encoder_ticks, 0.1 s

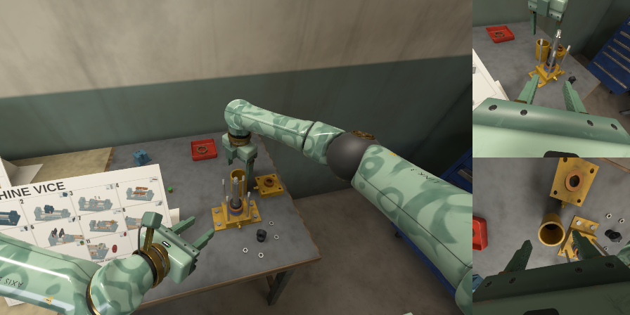R joints 76 14 -77 54 103 -103 -50, 583 -130 123, 0 1 -100, -86 -52 0, 80. L joints 86 33 -128 135 4 -71 -59, 368 16 173, 62 -62 -49, -71 -71 0, 48. Torso joints 398. Base. Head -13 44. Camera 127 -18 620, 71 -16 -69, -22 -98 0
2908,2205,1166,2660,3223,876,1477,80,3032,2424,591,3587,2089,1245,1371,48,398,0,0,2048,1904,2543

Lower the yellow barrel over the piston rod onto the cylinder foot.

2904,2206,1165,2662,3216,883,1479,80,3031,2424,591,3587,2088,1245,1371,48,398,0,0,2048,1904,2543
